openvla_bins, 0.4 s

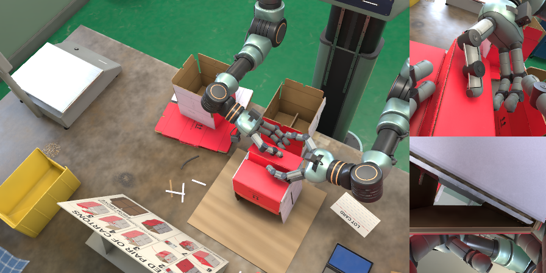R 214 33 1062, 79 61 -5, 40 -44 80, 38, tips 0 -28 145, 12 27 146, -12 27 147. L 210 45 1024, -71 -27 66, 47 -87 15, 89, tips 0 54 146, 12 -52 146, -12 -52 147. Base. Camera 1151, -12 -51 -85

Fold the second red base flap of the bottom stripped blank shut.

128 128 128 128 128 128 78 128 128 128 128 128 128 128 128 128 127 129 127 128 128 128 181 128 128 128 128 128 128 128 127 128 128 128 128
